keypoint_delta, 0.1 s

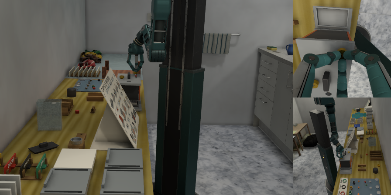R -53 428 2128, 0 100 0, 92 0 -40, 8, tips 0 -12 151, 11 6 151, -11 6 151. Base. Camera 620, 1 27 96, 100 -3 0

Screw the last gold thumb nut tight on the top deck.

R500504500502500519498500481t500494503i505503502m495503502 B500500500
